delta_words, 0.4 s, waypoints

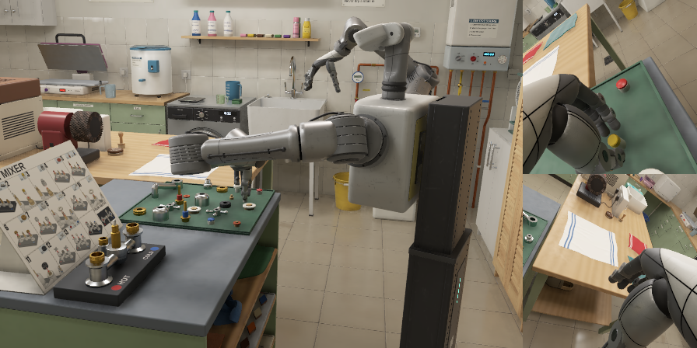R 232 227 1920, 0 100 0, -86 0 52, 104, tips 9 -10 133, 25 112 135, 7 113 135, -11 113 131. L -46 566 1669, 1 100 0, -2 0 -100, 24, tips 15 -31 134, 25 -71 135, 7 -71 135, -11 -43 71. Base. Camera 1464, 0 28 96, 100 -2 0

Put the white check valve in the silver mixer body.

R right 0 tipaway 0 L down 2 tipaway 0 close 5t501497501i500504500m500505500r500500500 B500500500
